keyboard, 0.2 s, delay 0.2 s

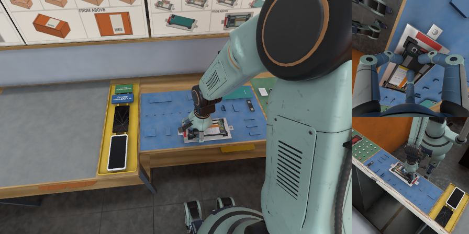R 94 643 327, 0 100 0, -9 0 100, 35, tips 0 -25 133, 23 12 132, -22 13 132. Base. Camera 1488, 0 85 53, 100 0 0

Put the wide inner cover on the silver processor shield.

> z13 thumb 0 -4 0 index 4 2 1 middle -4 3 1
